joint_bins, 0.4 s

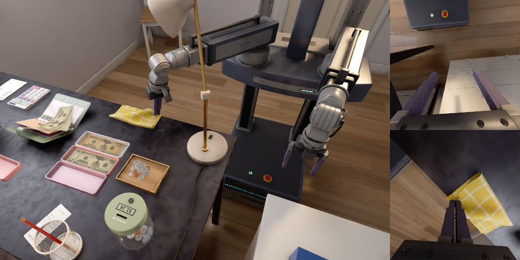R joints 37 8 26 -9 -83 96, 399 -480 768, 1 -20 -98, 73 -66 14, 2. L joints -9 3 23 0 -90 9, 470 100 764, 0 0 -100, 0 100 0, 80. Torso joints 512. Camera 1011 -41 1443, -62 -27 -73, -38 93 -2

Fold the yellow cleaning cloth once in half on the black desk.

128 128 128 128 128 128 41 128 128 128 128 128 128 255 128
